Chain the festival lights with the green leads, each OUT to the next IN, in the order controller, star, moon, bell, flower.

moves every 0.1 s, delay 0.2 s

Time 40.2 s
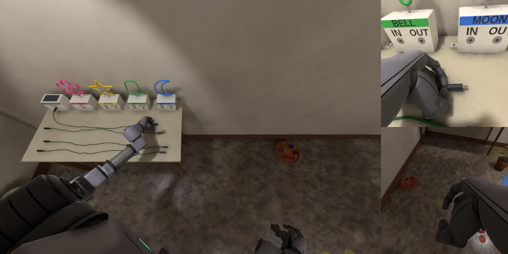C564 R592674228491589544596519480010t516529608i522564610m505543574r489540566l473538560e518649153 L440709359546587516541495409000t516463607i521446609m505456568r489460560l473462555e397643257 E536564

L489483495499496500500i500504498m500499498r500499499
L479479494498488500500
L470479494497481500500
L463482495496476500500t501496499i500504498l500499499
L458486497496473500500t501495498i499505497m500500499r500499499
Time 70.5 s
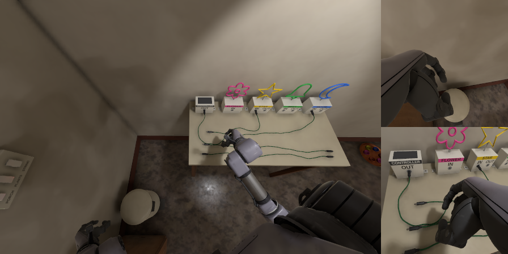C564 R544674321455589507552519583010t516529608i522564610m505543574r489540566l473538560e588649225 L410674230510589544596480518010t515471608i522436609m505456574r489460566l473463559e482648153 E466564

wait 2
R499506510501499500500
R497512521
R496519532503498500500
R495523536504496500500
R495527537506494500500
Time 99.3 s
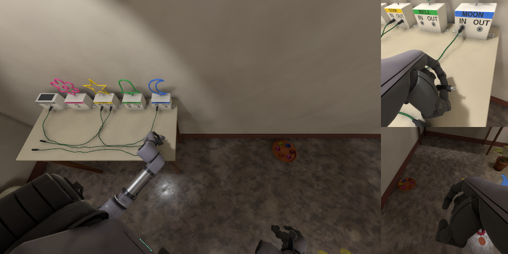C564 R592674227492589545596519479010t515529609i522564610m505544574r489540566l473538560e518648152 L456698331537590523573487432000t514465608i522445608m505455562r488456555l472460550e419650230 E536564

L505495526495473498500t506477486i498520485
L504497528495473497500
L504499528495473497500
L504501529495473497500t507480488i499519486
L505503530495474498500t507478486i498520484
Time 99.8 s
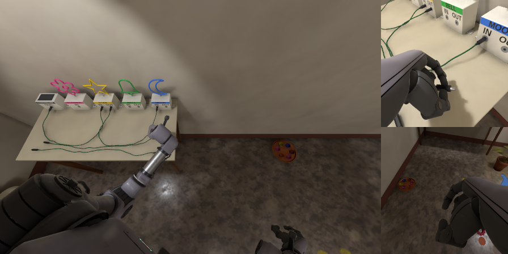C564 R592674227492589545596519479010t515529609i522564610m505544574r489540566l473538560e518648152 L457695347527591532596478482000t513463607i522445608m505455562r488456555l472460550e436654255 E536564

L504505532495473498500
L504507533496474498500t507480488i498519486
L503508530496478498500t508478486i499521484
L502510526497484498500
L501510521
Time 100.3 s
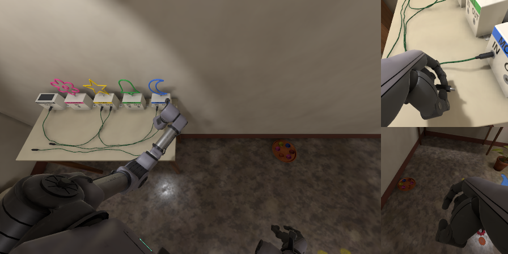C564 R592674227492589545596519479010t515529609i522564610m505544574r489540566l473538560e518648152 L459697361517592534593474525000t513463607i522445608m505455562r488456555l472460550e445650276 E536564

L500508514500498500500
L500505506
Lt508481489i499518487
Lt507485492i499515490m500500499r500500499
Lt506490495i499511494l500499499
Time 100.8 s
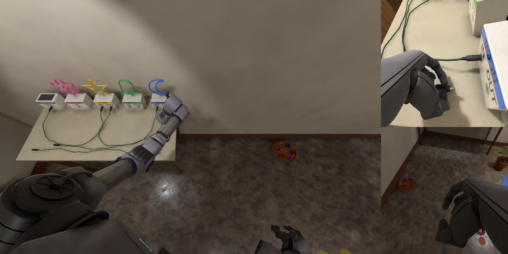C564 R592674227492589545596520479010t515529609i522564610m505544574r489540566l473538560e518648152 L459701371513593534588473539000t513463607i522445608m505455562r488456555l472460550e450644288 E536564

Lt505491495i499510494
Lr500500501
Lm500500501l500501501
hold
L500500502
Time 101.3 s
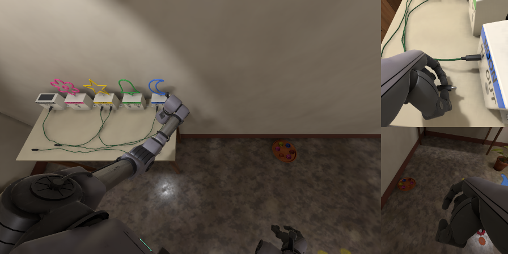C564 R592674227492589545596520479010t515529609i522564610m505544574r489540566l473538560e518648152 L459701371513593534588473539000t515465608i522445609m505455561r488456555l472459549e450644288 E536564

L501500509
L501500517501499500500
L502499521502499500500
L501499519502499501500
L501499517502499501500
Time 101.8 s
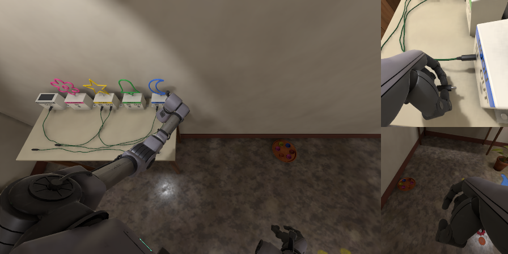C564 R592674227492589545596520479010t515529609i522564610m505544574r489540566l473538560e518648152 L460702375513593535588473540000t516465608i522445609m505455562r488456555l472460551e453641293 E536564

L500499515502499501500
L500499511
L500500507
L500500504
L501499504
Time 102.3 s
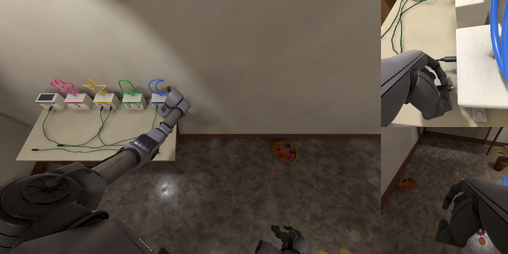C564 R592674227492589545596520479010t515529609i522564610m505544574r489540566l473538560e518648152 L460701383511592538588473540000t516465608i522445609m505455562r488456555l472460551e456636298 E536564

hold
Lt504488494
Lt504485493i499513492
Lt504483491i499515490
Lt505480488i499518487
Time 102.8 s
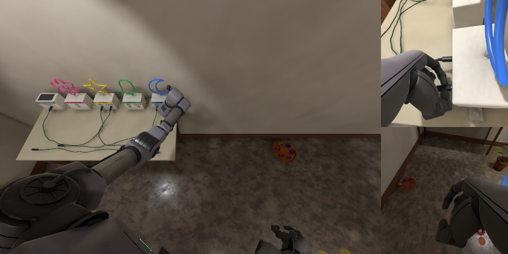C564 R592674227492589545596520479010t515529609i522564610m505544574r489540566l473538560e518648153 L460701384511592538588473540000t516465608i522445608m505455562r488456555l472460551e457635299 E536564

L500499502t506478486i499520485
L501499503500498500500t506477485i499521484
L501498506500496500500
L502496508501495500500
L502495510501494500500
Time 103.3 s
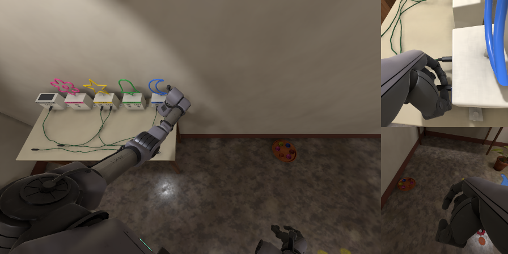C564 R592674227492589545596520479010t515529609i522564610m505544574r489540566l473538560e518648153 L460701384510592538587473542000t515464607i522445608m505455562r488456555l472460551e458634301 E536564

L502495511501494500500
L502494511
hold
L501495509501500499500
hold
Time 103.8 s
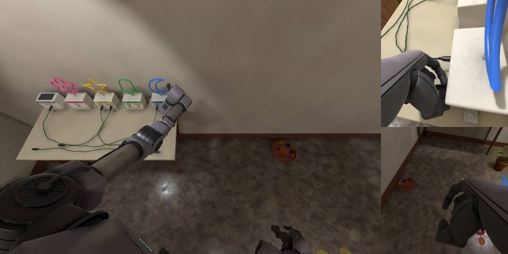C564 R592674227492589545596519479010t515529609i522564610m505544574r489540566l473538560e518648153 L460701386507592538583474549000t514463607i522444608m505455562r488456555l472460551e460630305 E536564

L501495509501500500500
hold
hold
L501496505t506485491i499516489
L500497502t502495498i500505497
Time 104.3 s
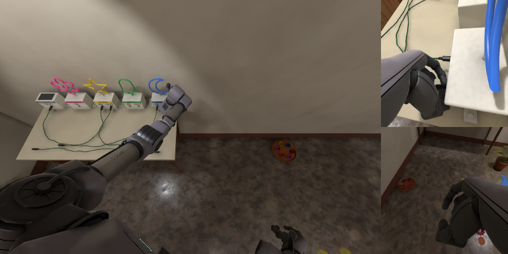C564 R592674227492589545596519479010t515529609i522564610m505544574r489540566l473538560e518648153 L460701386507592538583473549000t513463607i522444608m505455562r488456555l472460551e460630305 E536564

L500497501t500501500i500500501
Li500499500
L500499502t500501499
L500500501i500500499
L500500498501501501500t500503500i500498500
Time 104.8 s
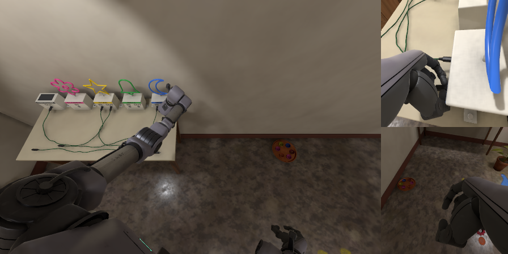C564 R592674227492589545596520479010t515529609i522564610m505544574r489540566l473538560e518648153 L460700386507592539583473549001t513465607i522442610m505455562r488456555l472460551e459632303 E536564

L500500495501502501500t501506501i500496500m500501504r500502503l500501503
L500501492502502501500t502506501i500495500m500501506r500503506l501502505
L499501491503502502500t502503501i500497500m500500506r500503506l501502506
L499502492502502502500t501500501m500500506r500501506l500501505
L499501495501501501500m500500505r500500505
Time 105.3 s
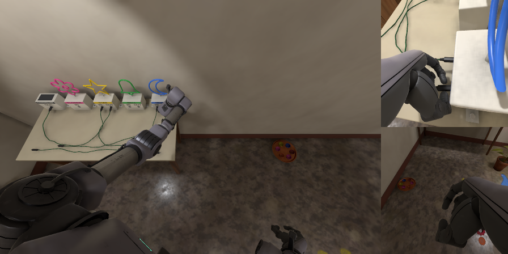C564 R592674227492589545596520479010t515529609i522564610m505544574r489540566l473538560e518648152 L460700384507591541584473546009t514470607i522438609m505456567r488459560l473462554e457636298 E536564

L500500498m500501504l500500502
Lm500501503
hold
hold
L500501497t501497500i500503501
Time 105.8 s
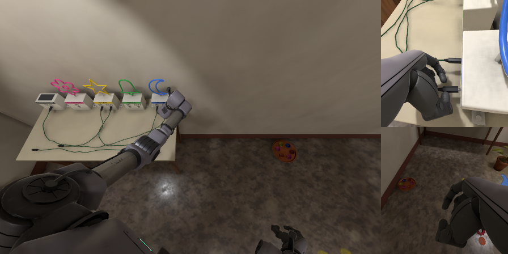C564 R592674227492589545596520479010t515529609i522564610m505544574r489540566l473538560e518648152 L460701382506590543585473545008t515470608i522437609m505457574r489460566l473462559e456638296 E536564

L500503493t501495500i500504501
Lt500496500i499505500
Lt500497500i500505500
Lt500498500i500505500
Lt500501500i499505500
L500500500i500501500
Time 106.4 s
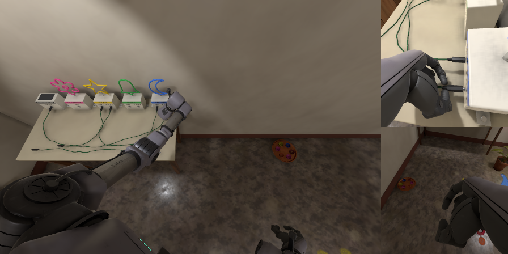C564 R592674227492589545596520479010t515529609i522564610m505544574r489540566l473538560e518648152 L460702380506590543585473545001t515465609i522443610m505457574r489459566l473462559e456639295 E536564

Lt501497498i500503497m500500499
Lt502492496i500506495m500500497r500500497l500500497
hold
Lt501492497i499506497m500500497r500500497
Lm500500497r500500497l500500498
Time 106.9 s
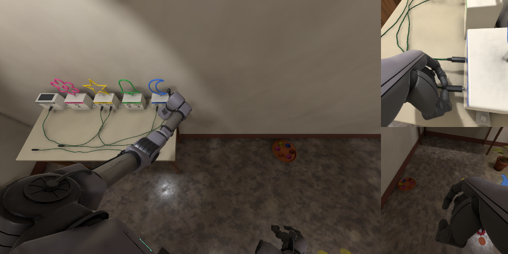C564 R592674227492589545596520479010t515529609i522564610m505544574r489540566l473538560e518648152 L460702380506590543585473545000t515465608i522446609m505457573r489459565l473462558e456639295 E536564

Lm500500497l500500498
Lt502493497i499507496m500500497r500500497l500500498
Lm500500497r500499497l500499498
Lm500500497l500499498
Li499508496m500500497r500499497l500499498
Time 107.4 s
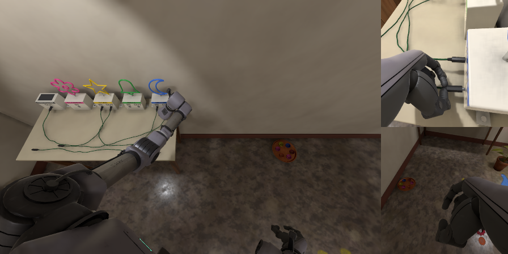C564 R592674227492589545596520479010t515529609i522564610m505544574r489540566l473538560e518648152 L460702380506590543585473545000t514463607i521447609m505457568r489459560l473462554e456639295 E536564

Lr500499498l500499498
Lt502493497m500499498
hold
hold
L500498502496502500500t502491496i499510494m500499499l500499500
L500497503493504500500t502493497i499507496r500499499
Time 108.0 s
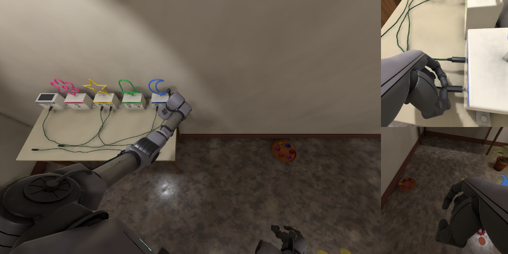C564 R592674227492589545596520479010t515529609i522564610m505544574r489540566l473538560e518648152 L460702380506590543585473545000t514463608i521447609m505456563r488458556l472460551e456639295 E536564

L500496505494503500500
L501496507t503492496i499510494
L501496509t503490496i499511493
L502495512t504489495i499513492
L502494514t504488494i499514490
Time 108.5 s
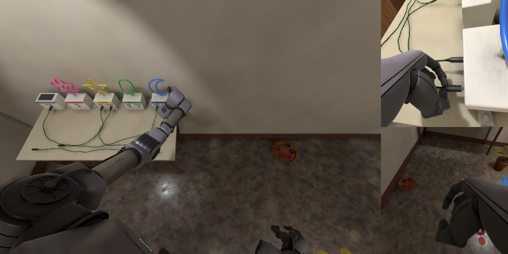C564 R592674227492589545596520479010t515529609i522564610m505544574r489540566l473538560e518648153 L460701380507593535587477544000t514461607i521447610m505455563r488457555l472460551e457636298 E536564

L503493516t505487493i499516489
L503494515i499517488
L503493517
L503492517
L502493515
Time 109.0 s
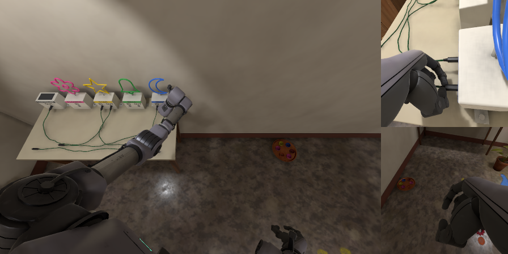C564 R592674227492589545596519479010t515529609i522564610m505544574r489540566l473538560e518648153 L460701382507594534587478544000t513459606i522446610m505455563r488457555l472460551e459633302 E536564

L500496506
L498500497
L498501495
hold
hold
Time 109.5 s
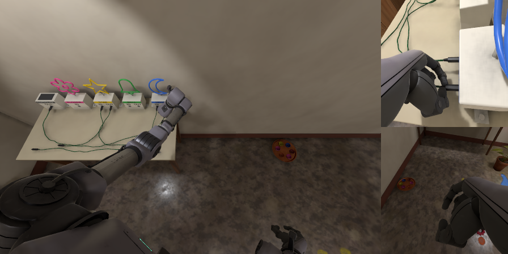C564 R592674227492589545596520479010t515529609i522564610m505544574r489540566l473538560e518648153 L460701381507593536587476544000t513459607i521446610m505455563r488457555l472460551e457636299 E536564

hold
Lt503492496i499511492m500501503r500501503l500501502
Lt502502500i500499497m500502507r500501505l501502505
L500500497t502510501i501491499m500501507r500502508l500501506
Lt502510502i501489500m500500506l500501505
Lt501509501i501491501m500500506r500501505l500501504
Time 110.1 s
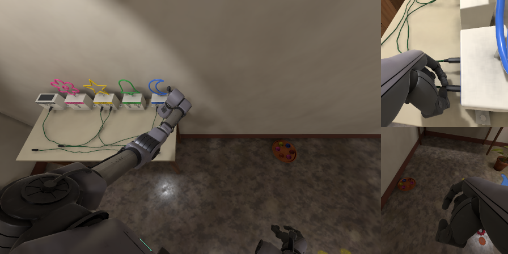C564 R592674228492589545596520479010t515529609i522564610m505544574r489540566l473538560e518648152 L460701381507593536587476543000t514461607i521446610m505456566r488458558l472461553e457636298 E536564

Lt500503501i500497501m500500504r500501503
hold
Li500501500
L500498498
L500494496500501500500
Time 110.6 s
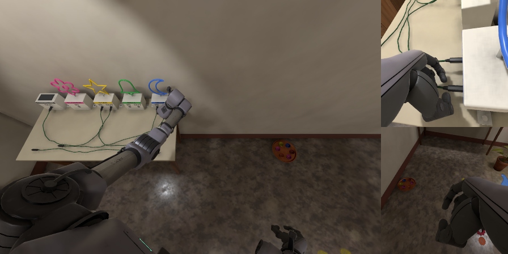C564 R592674227492589545596520479010t515529609i522564610m505544574r489540566l473538560e518648152 L460701380507593536587477543010t516471609i522436610m505457574r489460566l473462560e457637297 E536564

L500488491500505500500
L500483485501509500500t500500499
L499482480502516500500
L499483478502523500500
L498485477502526500500
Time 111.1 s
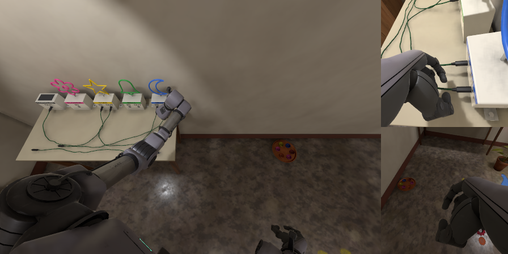C564 R592674227492589545596520479010t515529609i522564610m505544574r489540566l473538560e518648152 L460695376511593536591476535009t516471608i522437610m505457574r489460566l473462560e453641292 E536564

L498486477503527500500
L499487476503527500500
L499488475503526500500
L500488474503527500500
L499488473502527500500
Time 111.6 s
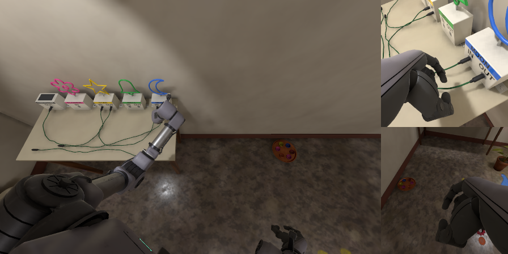C564 R592674227492589545596520479010t515529609i522564610m505544574r489540566l473538560e518648152 L460687362528591531596476485010t516471608i522437610m505457574r489460566l473462560e438652270 E536564

L499489471502527500500
L500488469503527500500
L500488464503526499500
L500487460502526499500
L500487455502526500500
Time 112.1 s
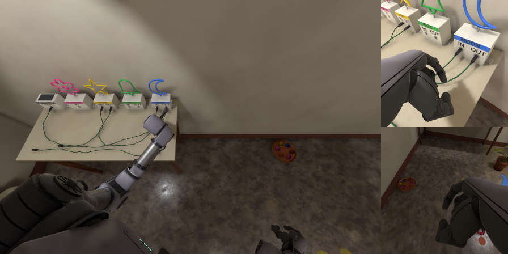C564 R592674227491589545596520479010t515529609i522564610m505544574r489540566l473538560e518648152 L460681348539590520580478444010t516471608i522437610m505457574r489460566l473462560e426653255 E536564

L500487453502524500500
L501489457502518499500
L500492468501512499500
L500495483
hold
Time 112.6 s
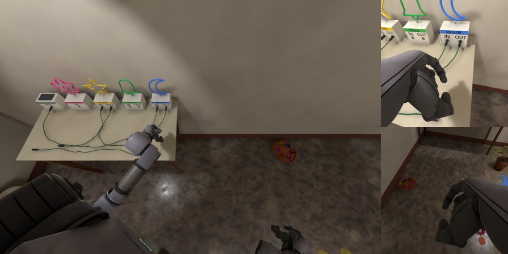C564 R592674227491589545596520479010t515529609i522564610m505544574r489540566l473538560e518648153 L461674325544589507552481417010t516471608i522437610m505457574r489460566l473462560e414650233 E536564

L501500500
hold
hold
hold
hold
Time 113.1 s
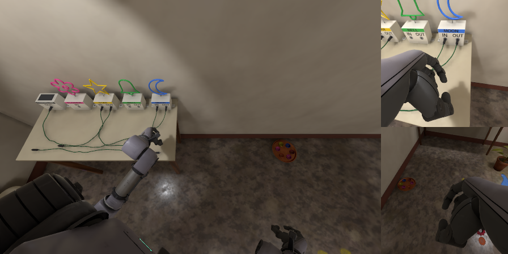C564 R592674227492589545596520479010t515529609i522564610m505544574r489540566l473538560e518648152 L461674322545589505550480415010t516471608i522437610m505457574r489460566l473462560e413649229 E536564

hold
L500501499
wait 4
B499505504
B496513510
B493523518
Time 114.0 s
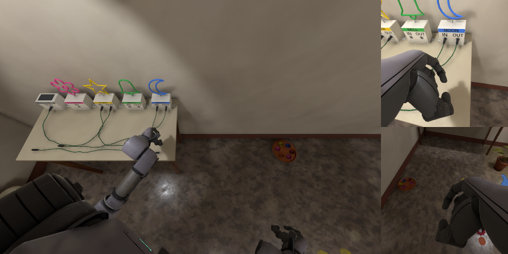C564 R592674227492589545596520479010t515529609i522564610m505544574r489540566l473538560e518648152 L461674322545589505550480416010t516471608i522437610m505457574r489460566l473462560e413649228 E536564

B490532524
B488540531
B485547537
B483554543
B480560547
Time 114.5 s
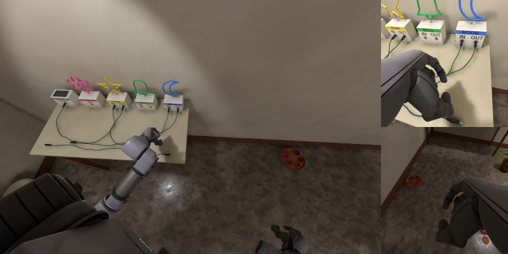C564 R592674227492589545596520479010t515529609i522564610m505544574r489540566l473538560e518648152 L461674322545589505550480416010t516471608i522437610m505457574r489460566l473462560e413649228 E536564

B479564550
B478566552
B478568553
B477569554
B478566552
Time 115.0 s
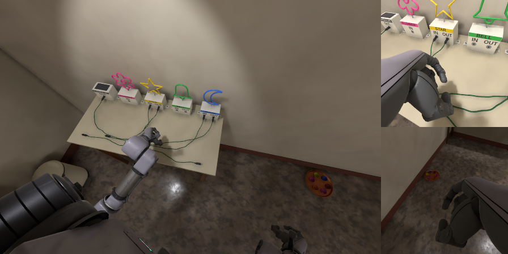C564 R592674228491589545596520479010t515529609i522564610m505544574r489540566l473538560e518648153 L461674322545589505550480415010t516471608i522437610m505457574r489460566l473462560e413648228 E536564

B478563550
B480560548
B482555543
B484550540
B486544534
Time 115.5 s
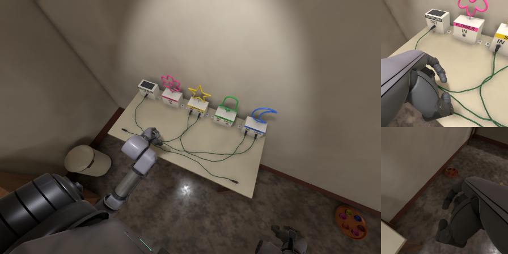C564 R592674227491589545596520479010t515529609i522564610m505544574r489540566l473538560e518648153 L461674322545589505550480415010t516471608i522437610m505457574r489460566l473462560e413648228 E536564

B490534527
B492526520
B495516513
B498508506
B501506505
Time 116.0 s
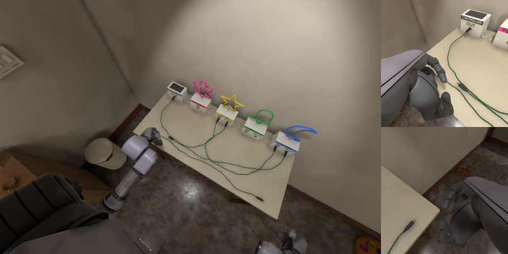C564 R592674228492589545596520479010t515529609i522564610m505544574r489540566l473538560e518648153 L461674322545589505550480415010t516471608i522437610m505457574r489460566l473462560e413648228 E536564

B504511509
B506521516
B509532524
B511541530
B513548536
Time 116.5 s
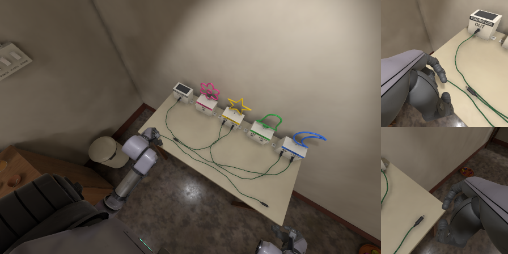C564 R592674227492589545596519479010t515529609i522564610m505544574r489540566l473538560e517648155 L461674322545589505550480416010t516471608i522437610m505457574r489460566l473462560e412649229 E536564

B514555542
B515560546
B513564549
B509568551
B508572554
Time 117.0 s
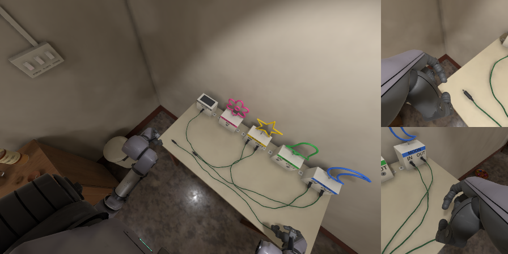C564 R592674227492589545596520479010t515529609i522564610m505544574r489540566l473538560e518648152 L461674322545589505550480416010t516471608i522437610m505457574r489460566l473462560e413648228 E536564

B510572554
B513570553
B516566551
B516561547
B515557544
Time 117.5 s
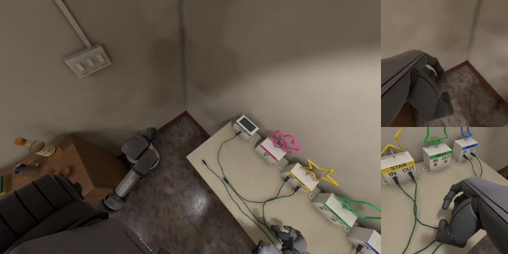C564 R592674228492589545596520479010t515529609i522564610m505544574r489540566l473538560e518648153 L461674322545589505550480415010t516471608i522437610m505457574r489460566l473462560e413648228 E536564

B514552539
B512544533
B510536528
B507527522
B505517514
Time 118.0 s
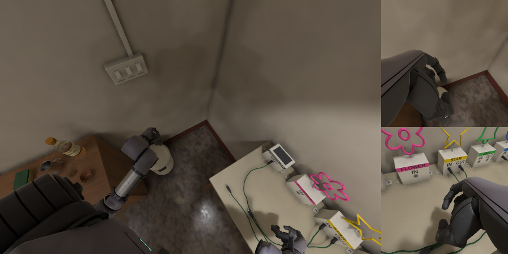C564 R592674228492589545596520479010t515529609i522564610m505544574r489540566l473538560e518649152 L461674322545589505550480415010t516471608i522437610m505457574r489460566l473462560e413648228 E536564

B502508506
hold
hold
hold
hold
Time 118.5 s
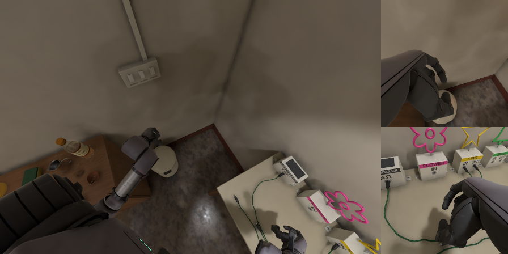C564 R592674227492589545596519479010t515529609i522564610m505544574r489540566l473538560e518648153 L461674322545589505550480415010t516471608i522437610m505457574r489460566l473462560e413649228 E536564

hold
E488500
E463500
E430500
E397500
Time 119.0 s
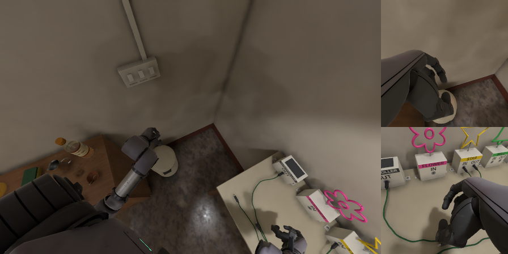C564 R592674228491589545596520480010t515529609i522564610m505544574r489540566l473538560e519648153 L460674321545589506550480416010t516471608i522437610m505457574r489460566l473462560e413649228 E536564

E371500
E357500
E354500
E365500
E387500
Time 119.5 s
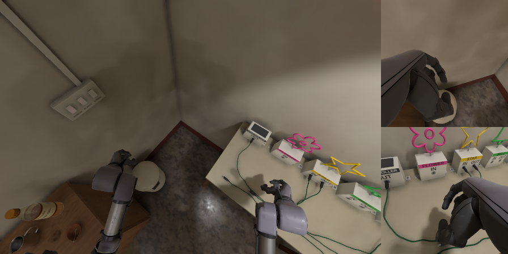C564 R586674275470589535593520530010t515529609i522564610m505544574r489540566l473538560e560648173 L425674290536589527585480452010t516471608i522437610m505457574r489460566l473462560e431649186 E506564

E420500
hold
hold
hold
hold
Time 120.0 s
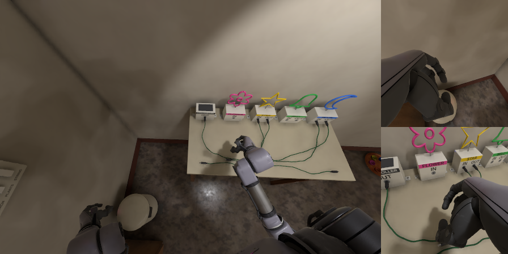C564 R555674314456589514563520575010t515529609i522564610m505544574r489540566l473538560e586648214 L410674243516589542598480504010t516471608i522437610m505457574r489460566l473462560e470649157 E474564

hold
hold
hold
R505510495502497500500
R510522491504494500500
R515534485507489499500
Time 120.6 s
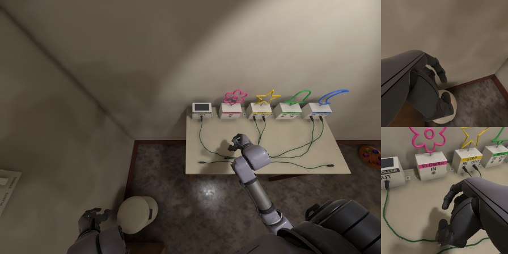C564 R554675315456589513561519577010t515529609i522564610m505544574r489540566l473538560e589648214 L410674241515589542598480506010t516471608i522437610m505457574r489460566l473462560e472649156 E473564

R517539483509485499500
R516538482508485499500
R515533484507488500500
R511524489505493500500
R507517492
